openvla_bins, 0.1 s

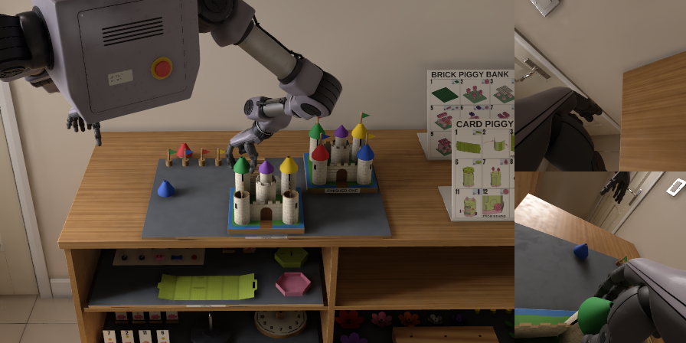R -45 -15 2190, -1 86 51, -87 -26 42, 47, tips 15 15 124, 23 78 126, 5 78 125, -12 43 56, -28 41 51. L -511 -115 2257, 1 86 52, 51 44 -74, 96, tips 15 12 123, 26 -105 124, 5 -106 125, -16 -106 122, -40 -102 103. Base. Camera 1251, -1 -86 -52

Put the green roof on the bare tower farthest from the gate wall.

128 128 128 128 128 128 87 128 126 128 128 130 127 128 129 128 128 128 128 128 128 129 128 128 128 128 128 128 255 128 128 128 128 128 128 128 128 128 128 128 128 128 128 128 128 128 128
